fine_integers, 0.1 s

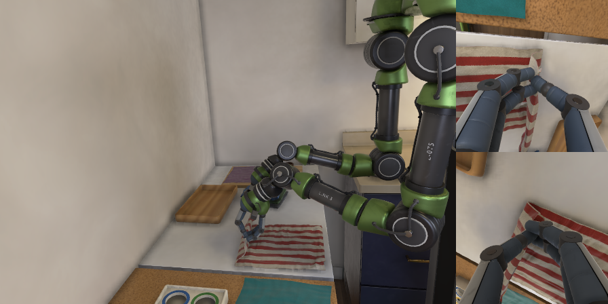R 525 -187 106, 26 0 -97, -86 -45 -23, 0, tips 0 -1 145, 12 0 145, -12 5 147. L 525 35 105, 25 0 -97, 97 0 25, 0, tips 0 7 145, 12 -5 146, -12 2 144. Base. Camera 355 928 644, 22 -94 -27, -97 -21 -9
52469,-18678,10556,-25430,15692,-3347,0,0,-94,14455,1151,-46,14486,-1152,484,14680,52457,3540,10512,20840,20859,2709,0,0,692,14500,1152,-500,14603,-1151,172,14389,0,0,0

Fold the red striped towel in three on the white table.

49613,-18774,9605,-25299,15451,-3828,42,0,2791,12374,1151,-2033,13279,-1152,-2061,13244,49659,3571,9567,20604,20633,3042,0,0,-2313,12527,1151,1882,13290,-1152,1921,13297,-11,-2,1
